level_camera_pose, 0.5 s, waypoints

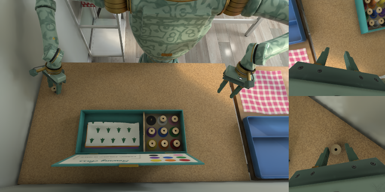R -435 808 358, -30 88 -36, -77 -1 64, 50. L 389 699 299, -17 93 -34, -91 -1 42, 48. Base. Camera 842, 3 93 37, 100 -3 0
R391702339470588464423499564050 L597675325483593466409499542048 B500500500

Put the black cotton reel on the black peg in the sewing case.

R391702339470588464423500564036
